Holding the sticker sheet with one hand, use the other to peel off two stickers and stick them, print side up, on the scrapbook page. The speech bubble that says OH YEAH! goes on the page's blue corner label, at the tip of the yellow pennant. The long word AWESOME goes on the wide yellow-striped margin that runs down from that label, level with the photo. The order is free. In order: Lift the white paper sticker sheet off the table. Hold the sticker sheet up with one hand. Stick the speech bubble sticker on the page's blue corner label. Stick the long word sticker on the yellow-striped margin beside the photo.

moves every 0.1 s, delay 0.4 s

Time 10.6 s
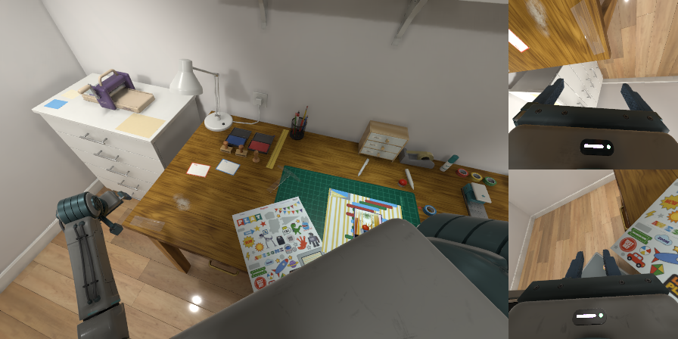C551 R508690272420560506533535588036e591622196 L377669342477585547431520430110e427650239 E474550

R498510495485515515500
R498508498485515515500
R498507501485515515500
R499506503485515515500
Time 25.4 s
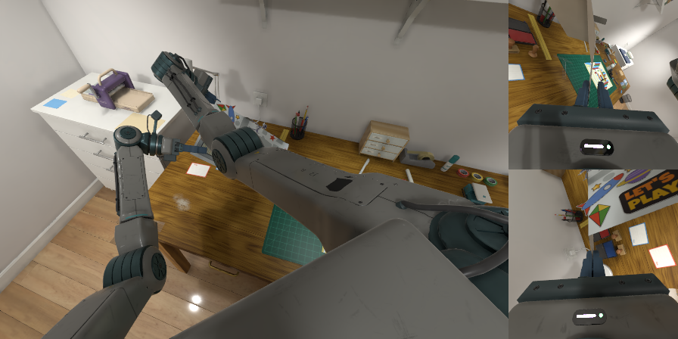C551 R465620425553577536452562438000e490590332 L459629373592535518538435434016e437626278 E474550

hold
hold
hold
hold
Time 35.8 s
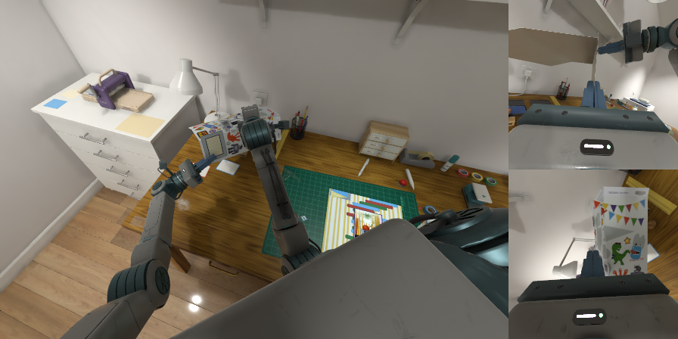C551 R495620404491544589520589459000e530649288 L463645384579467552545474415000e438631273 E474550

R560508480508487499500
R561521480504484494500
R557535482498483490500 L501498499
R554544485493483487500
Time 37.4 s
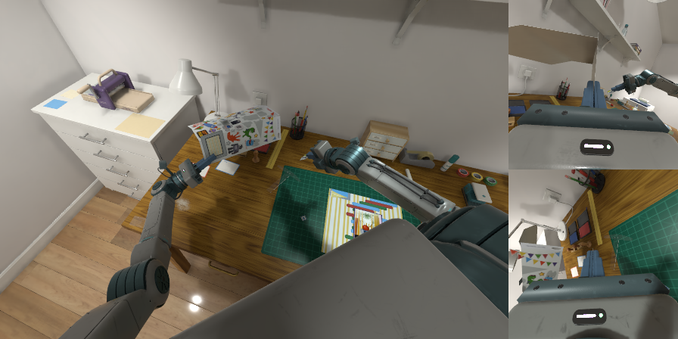C551 R552655391467567567563568463000e628614285 L462645384579467552545474415000e437631273 E474550

R564533488492489501500
R563532488496490504500
R560534488502492507500
R557535489508495509500
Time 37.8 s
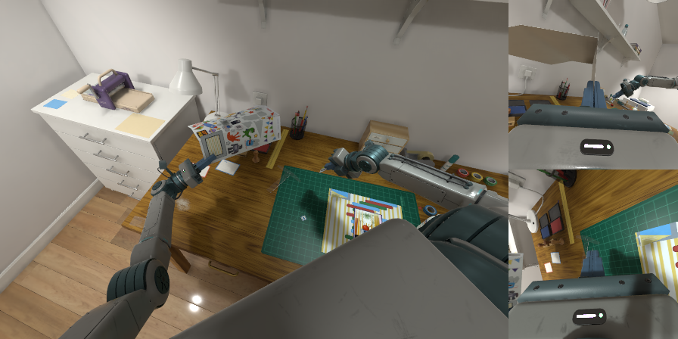C551 R572668388468580551575554462000e637597288 L462645384579467552545474415000e437631273 E474550

R548533489512498508500
R537528490513501507500
R523518493
hold
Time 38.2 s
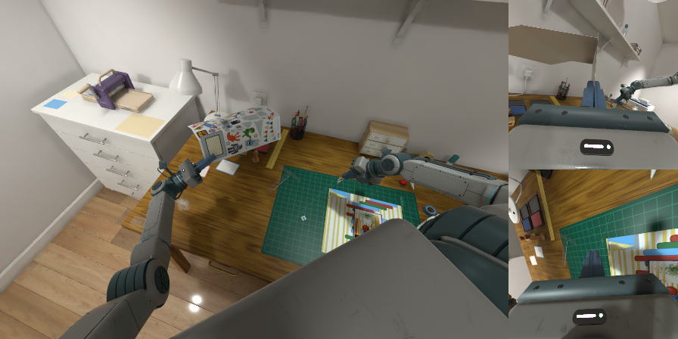C551 R591679384461582541578554467000e641590287 L462645384579467552545474415000e437631273 E474550

hold
hold
hold
hold
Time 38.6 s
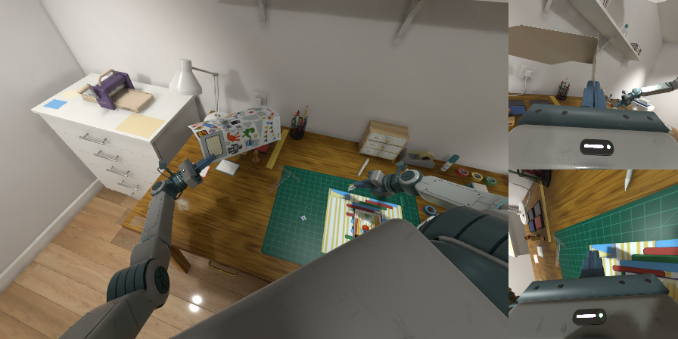C551 R604689382453573550573564475000e640596281 L462645384579467552545474415000e437631273 E474550

hold
hold
R499497498
R498497498
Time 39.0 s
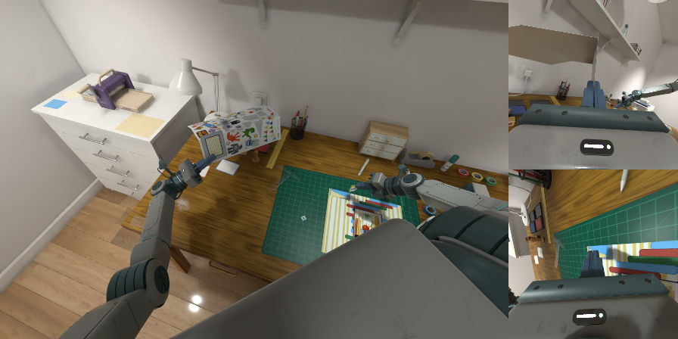C551 R606690382453572551573564476000e640597281 L462645384579467552545474415000e437631273 E474550

hold
hold
hold
R500508498
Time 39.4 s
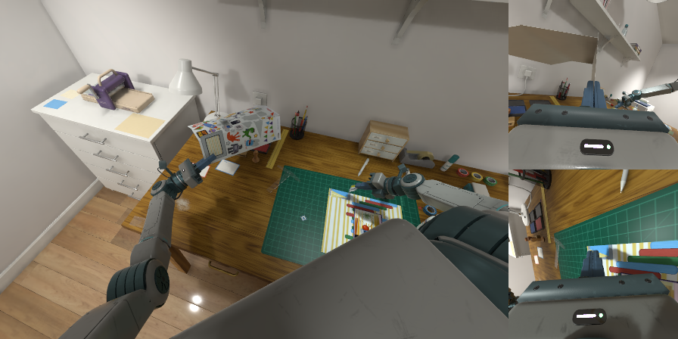C551 R605690382453572551573564476000e640597281 L462645384579467552545474415000e437631273 E474550

R500518498500499500500
R500527498
R499529498
R499526498
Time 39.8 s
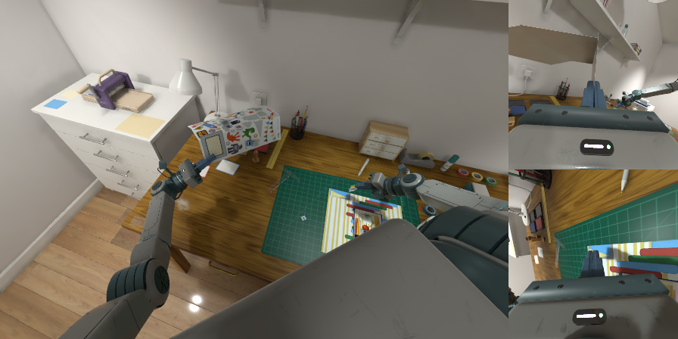C551 R605690382453572551573564476000e640596281 L462645384579467552545474415000e437631273 E474550

R498521498500500499513
R498513498498500493500
R498508498496500487514
R499505499494500482500
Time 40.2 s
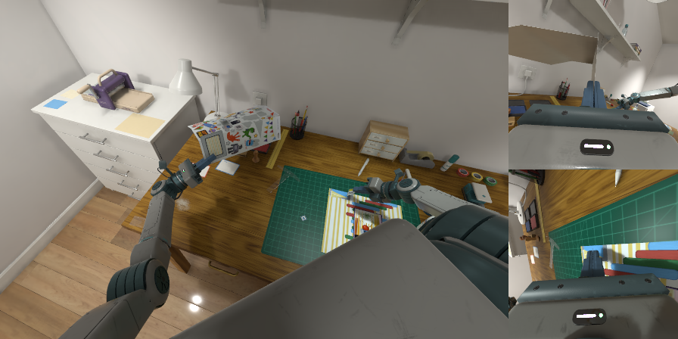C551 R605698381453572551573564476000e635605279 L462645384579467552545474415000e437631273 E474550

R502505499494500479500
R503506499493500478500
R504506498493500477500
R504507498493500477500
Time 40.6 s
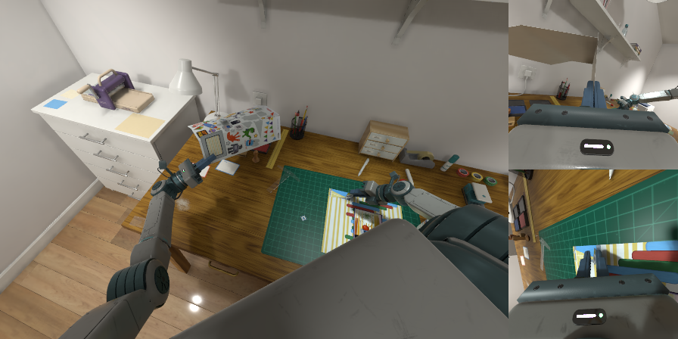C551 R605703381458577549578558475014e632611278 L462645384579467552545474415000e437631273 E474550

R504506499493500477500
R504505499493500477500
R503503499493500477500
R503501499493500477500
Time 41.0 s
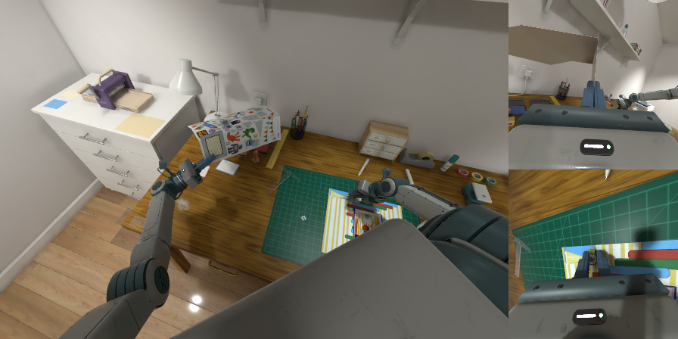C551 R605706381477588542589537472014e631612279 L462645384579467552545474415000e437631273 E474550

R502501499494500479500
R501500499496501484500
R500501499
R500501499
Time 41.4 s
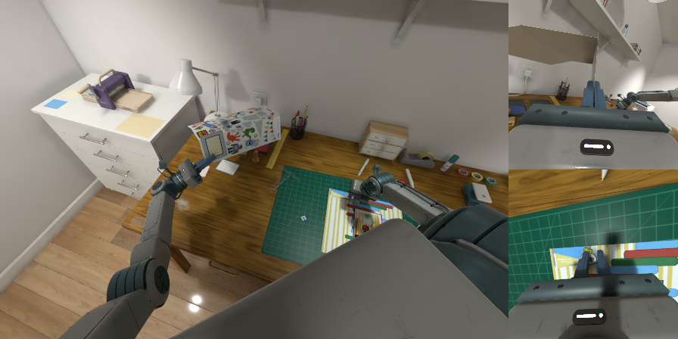C551 R607708381499594535595512470014e627617281 L462645384579467552545474415000e437631273 E474550

R500501498500500499506
R501501498
R503501498499500500512
R504501497
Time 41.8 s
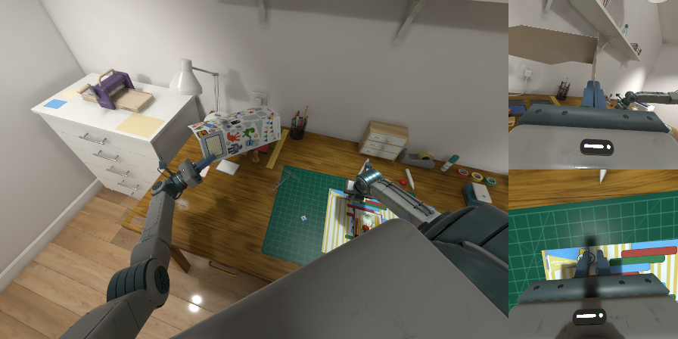C551 R607708381515594531595495469014e621623282 L462645384579467552545474415000e438631273 E474550

R505501497
R504501497500500500500
hold
R502501498
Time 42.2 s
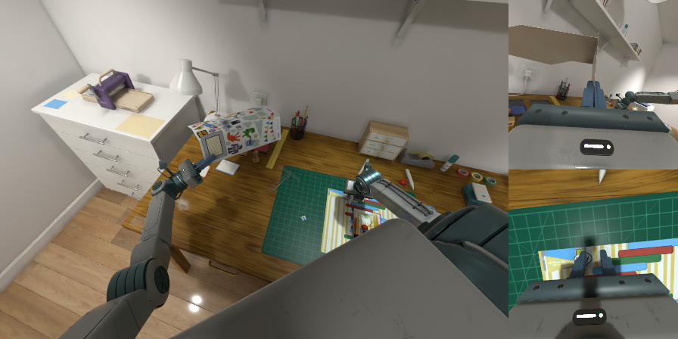C551 R607708381515594531595495469026e621624282 L462645384579467552545474415000e438631273 E474550

hold
hold
hold
R501494498
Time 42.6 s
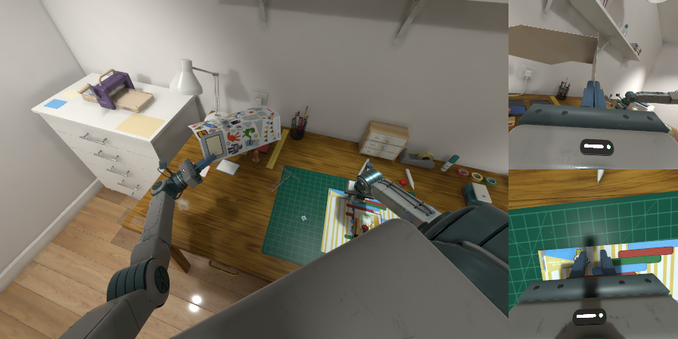C551 R608708381515594531595495469026e621623282 L462645384579467552545474415000e438631273 E474550

R501487498
R500477499
R499469499
R500467499
R500471498
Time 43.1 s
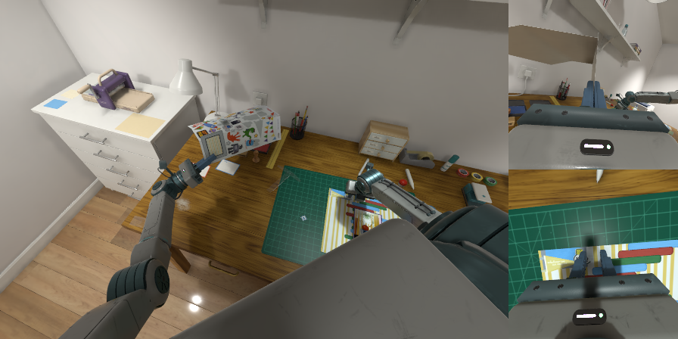C551 R609708380515594531595495469026e622623282 L462645384579467552545474415000e438631273 E474550

R500480499
hold
hold
hold
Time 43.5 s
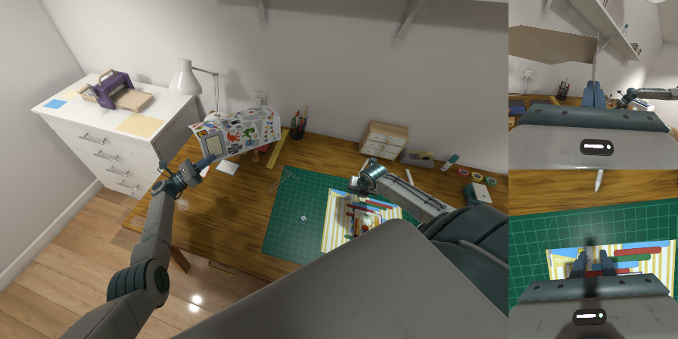C551 R608700380515594531595495469026e626617282 L462645384579467552545474415000e437631273 E474550

hold
R489491501500501502500
R478483504500503504500
R462472508500506506500
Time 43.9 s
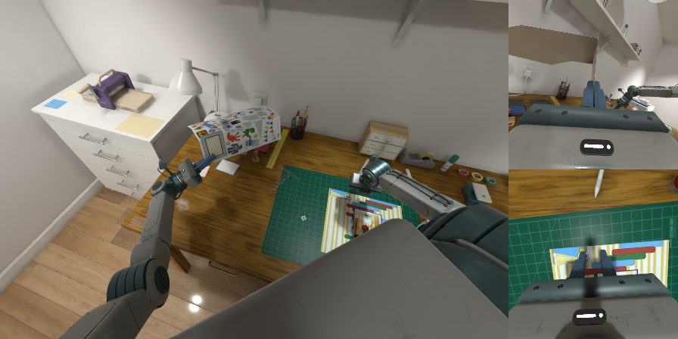C551 R609696380515594531595495469026e629613283 L462645384579467552545474415000e437631273 E474550

R450464509500508508500
R440460510501508509500
R435459508501508509500
R433460507503507509500
R431460506504506509500
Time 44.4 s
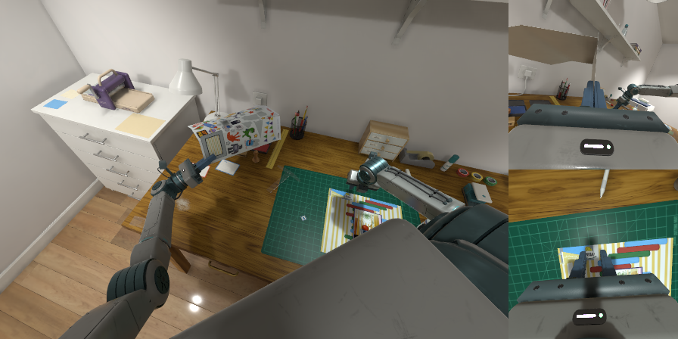C551 R604693382513594530594498467026e628613284 L462645384579467552545474415000e437631273 E474550

R431461505506506509500
R431461505507506509500
R431462505509506510500
R431461505510506510500
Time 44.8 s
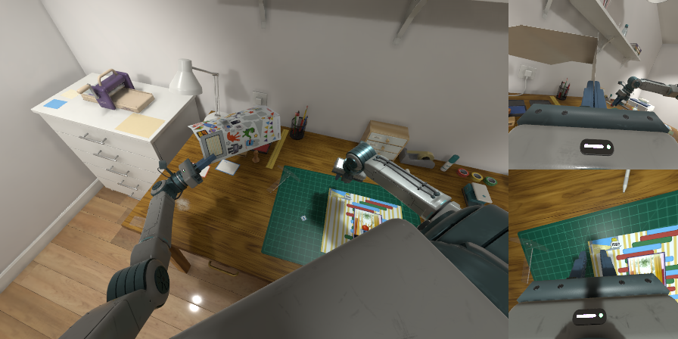C551 R585681384507595530591507459026e624618288 L462645384579467552545474415000e437631273 E474550

R431460505511507510500
R431459505512507511500
R432458506513508511500
R433456506514509512500
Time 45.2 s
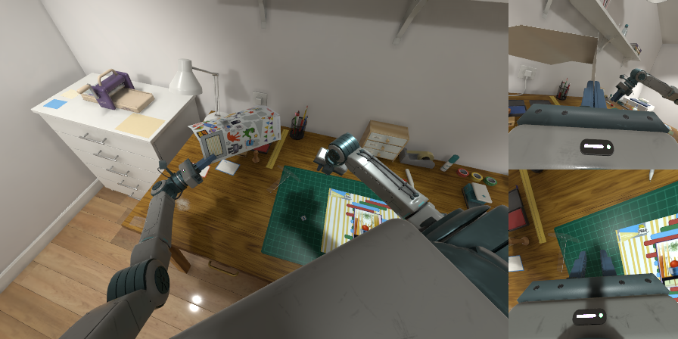C551 R564669386500593537587518454026e613627291 L462645384579467552545474415000e438631273 E474550

R434454507515510513500
R436452507515511514500
R437451507515512515500
R438450507515513516500
